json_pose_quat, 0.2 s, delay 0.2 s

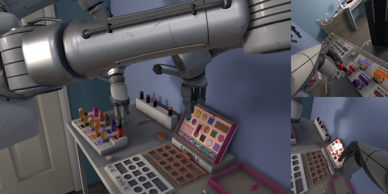R 524 -261 250, -1 0 -100, 92 39 -1, 14, tips 15 30 134, 16 72 136, 7 47 80, -11 43 71. L 497 64 116, 0 0 -100, 46 89 0, 23, tips 15 -31 134, 26 -71 136, 6 -68 135, -11 -46 62. Camera -79 -683 614, 64 66 -39, 71 -71 -3
{"right": {"position": [0.524, -0.261, 0.250], "rotation": [0.002, -0.551, -0.834, 0.002], "gripper": 0.014, "thumb": [0.015, 0.030, 0.134], "index": [0.016, 0.072, 0.136], "middle": [0.007, 0.047, 0.080], "ring": [-0.011, 0.043, 0.071]}, "left": {"position": [0.497, 0.064, 0.116], "rotation": [0.002, 0.236, 0.972, -0.001], "gripper": 0.023, "thumb": [0.015, -0.031, 0.134], "index": [0.026, -0.071, 0.136], "middle": [0.006, -0.068, 0.135], "ring": [-0.011, -0.046, 0.062]}}

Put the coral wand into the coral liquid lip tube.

{"right": {"position": [0.524, -0.260, 0.250], "gripper": 0.013, "thumb": [0.015, 0.029, 0.134], "index": [0.016, 0.071, 0.136]}, "left": {"position": [0.497, 0.064, 0.128], "rotation": [0.001, 0.232, 0.973, 0.000], "gripper": 0.034, "thumb": [0.015, -0.025, 0.134], "index": [0.026, -0.076, 0.135], "middle": [0.006, -0.075, 0.135], "ring": [-0.011, -0.043, 0.070]}}
